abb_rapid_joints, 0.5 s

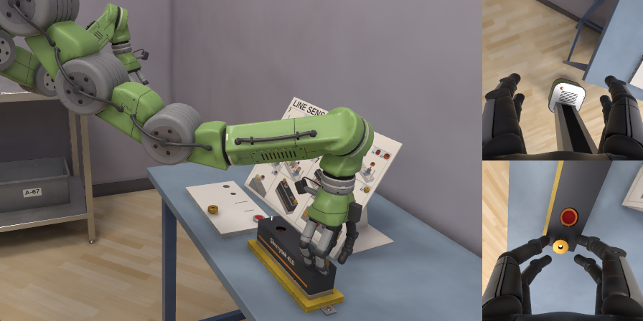R joints 39 37 14 53 133 130 78, 515 -550 98, 0 0 -100, 96 28 0, 38, tips 18 -27 146, 18 27 146, -18 27 146, -18 -27 146. L joints 31 -37 82 77 125 156 -165, 406 336 192, 19 -10 -98, 28 -95 15, 126, tips 18 74 147, 18 -74 147, -18 -74 147, -18 74 147. Torso joints 822. Base. Camera -14 -1125 598, 46 80 -38, 88 -47 6
T_ROB_R: MoveAbsJ [39.1,36.6,14.3,52.7,133.0,130.1,77.7], vmax, fine, tool0;
T_ROB_R: g_MoveTo 37.9;
T_ROB_R: Set_thumb [18.2,-27.0,146.3];
T_ROB_R: Set_index [18.4,26.9,146.5];
T_ROB_R: Set_middle [-18.4,26.8,146.3];
T_ROB_R: Set_ring [-18.4,-27.0,146.3];
T_ROB_L: MoveAbsJ [30.8,-36.5,82.4,77.1,124.7,156.1,-164.8], vmax, fine, tool0;
T_ROB_L: g_MoveTo 126.1;
T_ROB_L: Set_thumb [18.4,74.0,146.6];
T_ROB_L: Set_index [18.4,-74.1,146.5];
T_ROB_L: Set_middle [-18.4,-74.1,146.5];
T_ROB_L: Set_ring [-18.4,74.1,146.5];
Set_torso [821.8];
Set_base [0.0,0.0,0.0];

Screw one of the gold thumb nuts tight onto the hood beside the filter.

T_ROB_R: MoveAbsJ [39.2,39.0,13.9,48.1,135.8,125.6,55.3], vmax, fine, tool0;
T_ROB_R: g_MoveTo 38.2;
T_ROB_R: Set_index [18.4,26.8,146.5];
T_ROB_R: Set_middle [-18.4,26.7,146.3];
T_ROB_R: Set_ring [-18.4,-27.3,146.1];
T_ROB_L: MoveAbsJ [30.8,-36.6,82.5,77.1,124.7,156.1,-164.8], vmax, fine, tool0;
Set_base [0.0,-0.1,0.0];
